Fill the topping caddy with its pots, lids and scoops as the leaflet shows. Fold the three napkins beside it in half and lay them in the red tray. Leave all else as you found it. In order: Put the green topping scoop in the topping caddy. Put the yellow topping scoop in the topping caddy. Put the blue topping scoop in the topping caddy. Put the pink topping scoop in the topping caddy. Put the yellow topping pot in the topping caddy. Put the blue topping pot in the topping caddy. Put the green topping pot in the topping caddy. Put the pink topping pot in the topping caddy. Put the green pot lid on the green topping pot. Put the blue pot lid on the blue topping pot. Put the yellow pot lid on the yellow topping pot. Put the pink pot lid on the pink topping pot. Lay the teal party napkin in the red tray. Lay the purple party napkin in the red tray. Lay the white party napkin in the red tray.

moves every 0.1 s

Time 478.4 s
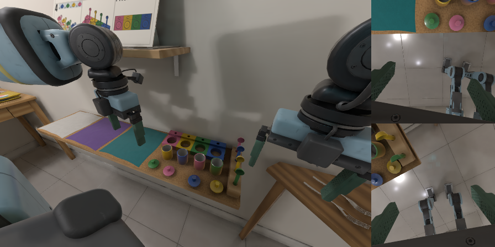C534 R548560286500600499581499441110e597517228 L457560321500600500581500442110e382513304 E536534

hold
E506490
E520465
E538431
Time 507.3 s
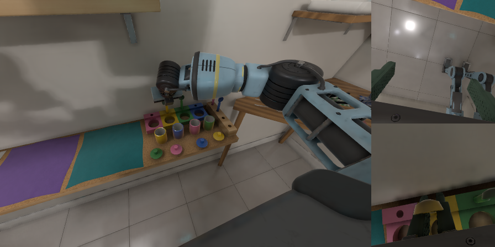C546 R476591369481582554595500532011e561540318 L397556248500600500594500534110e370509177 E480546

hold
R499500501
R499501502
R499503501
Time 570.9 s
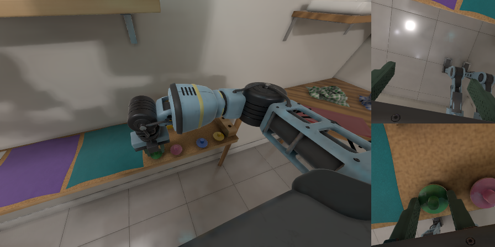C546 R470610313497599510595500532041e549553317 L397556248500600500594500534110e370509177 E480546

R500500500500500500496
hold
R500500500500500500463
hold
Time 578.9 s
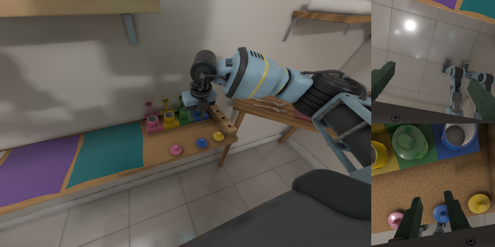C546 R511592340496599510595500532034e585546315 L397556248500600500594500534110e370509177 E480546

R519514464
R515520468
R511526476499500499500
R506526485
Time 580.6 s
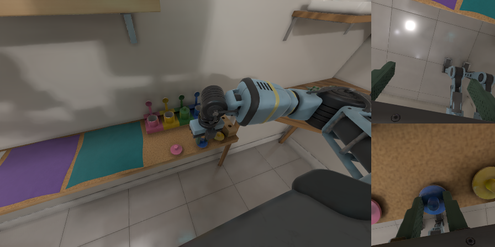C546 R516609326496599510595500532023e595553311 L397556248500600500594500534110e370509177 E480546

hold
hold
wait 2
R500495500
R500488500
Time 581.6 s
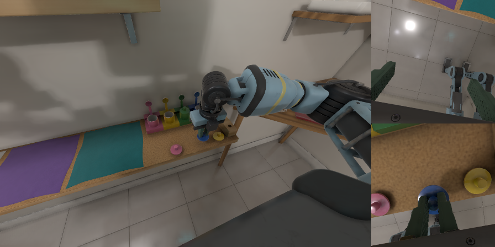C546 R517600327497599510595500532015e595549312 L397556248500600500594500534110e370509177 E480546

R509473528
R508476530
R505480533
R502484536
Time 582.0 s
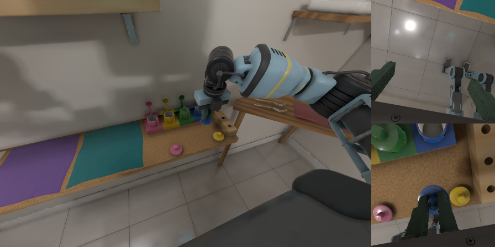C546 R520589339497599510595500532015e594544312 L397556248500600500594500534110e370509177 E480546

R498492538500500500500
R494497540
R492499539e477495507
R492500538e477495506
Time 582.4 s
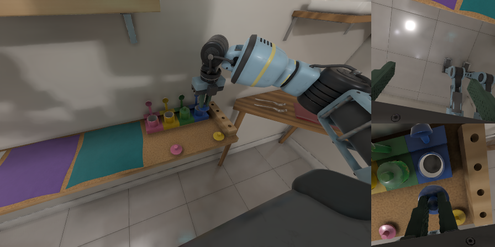C546 R518586358497600509595500532015e586543315 L397556248500600500594500534110e370509177 E480546

R493506530e480499505
R495514521
R497516511
R499514503
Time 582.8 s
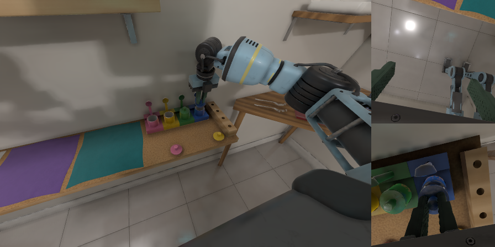C546 R516590368497600509595500532015e580544317 L397556248500600500594500534110e370509177 E480546

R500508500
hold
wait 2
R500501500
R500502500
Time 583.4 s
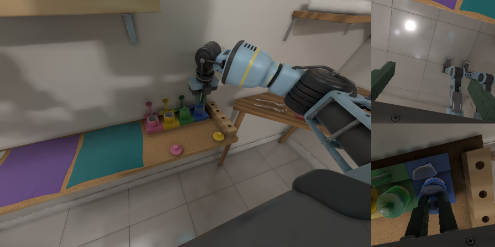C546 R516593368497599510595500532015e580545317 L397556248500600500594500534110e370509177 E480546

R500504500
R499505500
R499506500
R500506500
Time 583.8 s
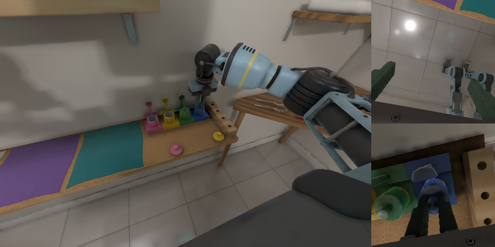C546 R516595368497599510595500532015e580546317 L397556248500600500594500534110e370509177 E480546

R500506500
R500505500
R500507500
R500509500
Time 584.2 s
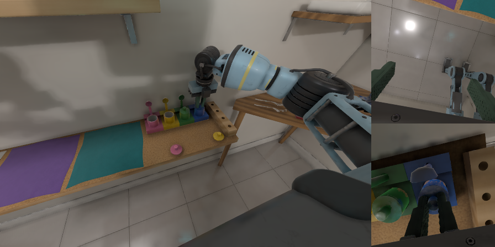C546 R516596368497599510595499532015e580546317 L397556248500600500594500534110e370509177 E480546

R500500500
hold
hold
hold
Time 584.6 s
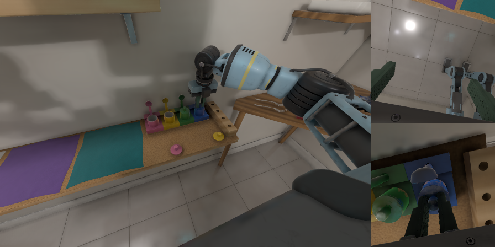C546 R516596368497599510595500532015e580546317 L397556248500600500594500534110e370509177 E480546

hold
hold
R500501500500500500519
hold
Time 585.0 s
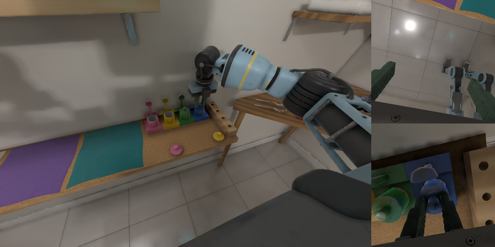C546 R516596368497599510595500532030e580546317 L397556248500600500594500534110e370509177 E480546

hold
hold
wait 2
R500493500
R500486500
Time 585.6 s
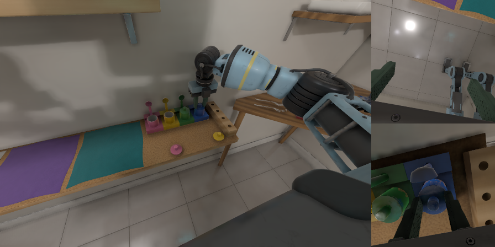C546 R516595368497599510595499532034e580546317 L397556248500600500594500534110e370509177 E480546

R501479498500500501500
R504478494
R512486482
R519498471
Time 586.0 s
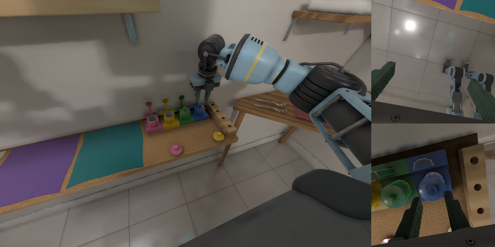C546 R518587364496599510595500532034e584543316 L397556248500600500594500534110e370509177 E480546

R524505465
R524506464
R523507465
R522509465
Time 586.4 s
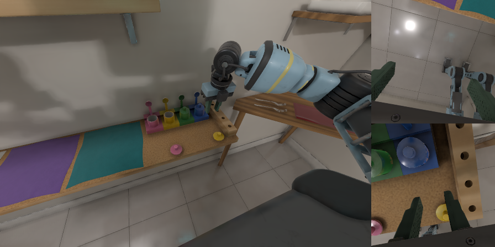C546 R527589351496599510595500532034e599545310 L397556248500600500594500534110e370509177 E480546

R520514467
R517520469
R511525477
R506526486e510506493
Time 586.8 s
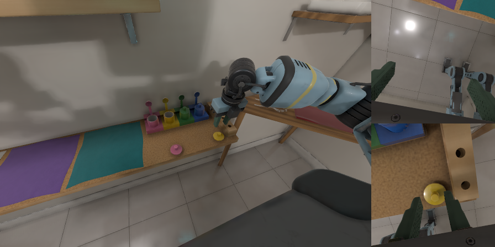C546 R535595337496599510595500532034e609548304 L397556248500600500594500534110e370509177 E480546

R502522494
R500516498
R499509500
R500503500
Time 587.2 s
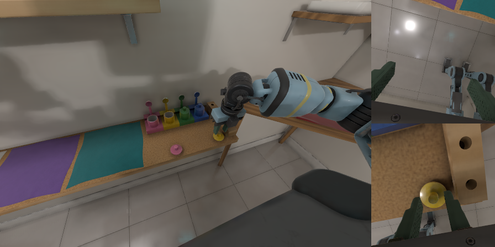C546 R536604335496599510595500532034e610550303 L397556248500600500594500534110e370509177 E480546

hold
hold
R500505499500500500493
R500510499
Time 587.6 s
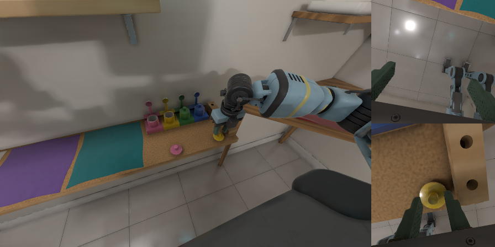C546 R536606334496599510595500532028e611550303 L397556248500600500594500534110e370509177 E480546

R500513499500500499500
R500512500
R500507500
R500502500
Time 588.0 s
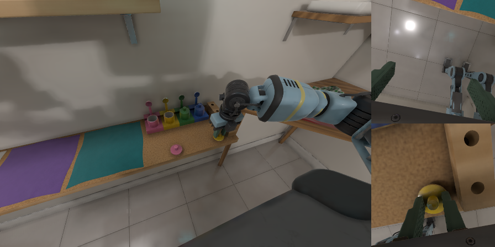C546 R536610334497599510595500532027e610552303 L397556248500600500594500534110e370509177 E480546

hold
hold
R500500500501499500473
hold
R500500500500500500500
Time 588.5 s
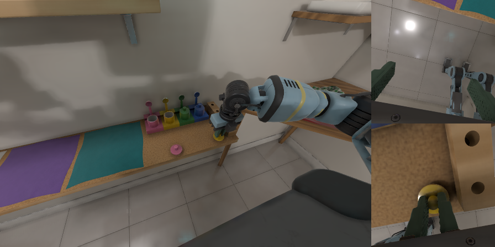C546 R536610334497599511595499533015e610552303 L397556248500600500594500534110e370509177 E480546

hold
R500500500
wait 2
R500494500
R500488500
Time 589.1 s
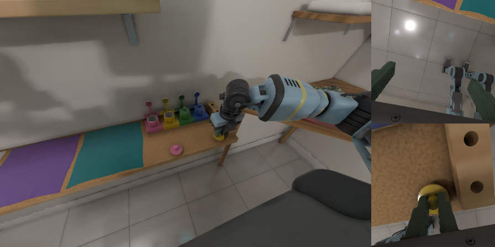C546 R536608334497599510595500532015e610552303 L397556248500600500594500534110e370509177 E480546

R498480500
R494476500
R483477502
R471481503
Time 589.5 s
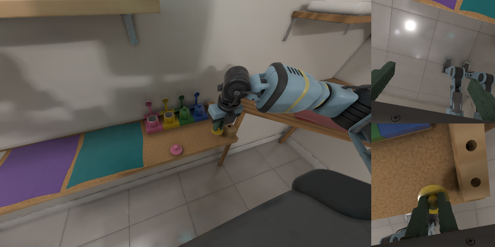C546 R531599335497599510595500532015e607549305 L397556248500600500594500534110e370509177 E480546

R464485503499500500500e468494518
R462487504e467492517
R462488504
R463489504
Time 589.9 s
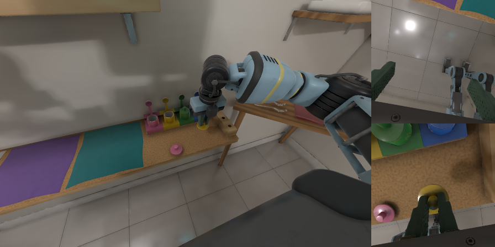C546 R515593337497600509595500532015e593546313 L397555248500600500594500534110e370509177 E480546

R463488504
R463488504
R463489506
R464491511
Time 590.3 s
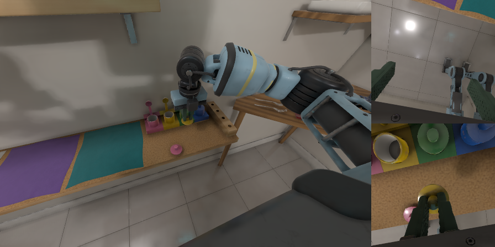C546 R499588339497600509595500532015e577544317 L397555248500600500594500534110e370509177 E480546

R466493518
R469496523501500501500
R471498527
R474500528
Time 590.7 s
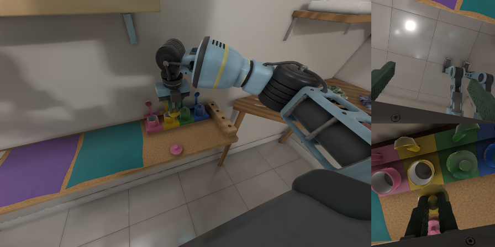C546 R487587348497599510595500532015e562542318 L397556248500600500594500534110e370509177 E480546

R479505524
R485510518
R492513509
R498513503
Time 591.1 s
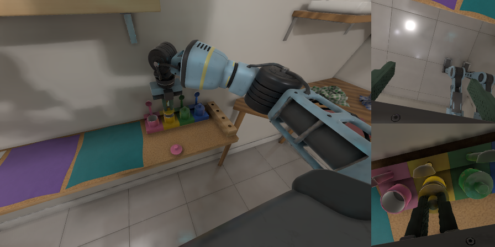C546 R480590356497599510595500532015e552543318 L397556248500600500594500534110e370509177 E480546

R500508501
hold
hold
hold
R500501499
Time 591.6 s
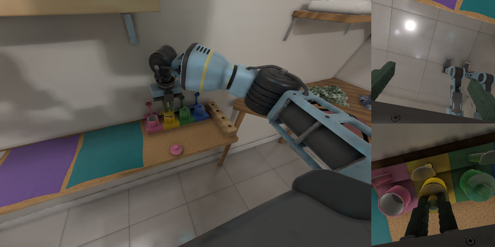C546 R480592356496599510595500532015e552544318 L397556248500600500594500534110e370509177 E480546

R500502499
R500504499
R500505500
R500506500
